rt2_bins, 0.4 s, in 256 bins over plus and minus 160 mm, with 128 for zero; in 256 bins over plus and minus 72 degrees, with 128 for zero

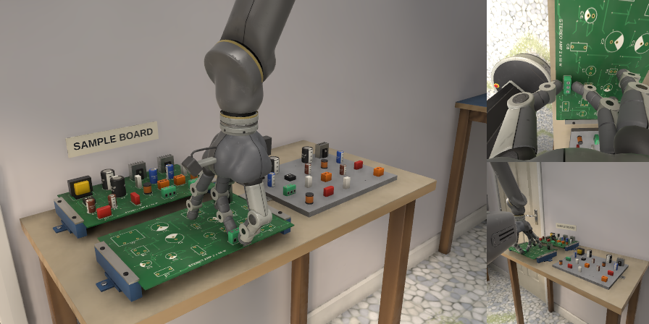R 551 25 49, 5 -3 -100, 77 -64 6, 16, tips 0 -22 176, 30 96 176, 0 18 178, -30 95 176. Base. Camera 395 658 404, 21 -92 -34, -98 -21 -2

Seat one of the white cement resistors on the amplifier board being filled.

0 128 128 129 128 128 128 208 128 128 128 128 144 117 128 128 128 128 144 117 128 128 128
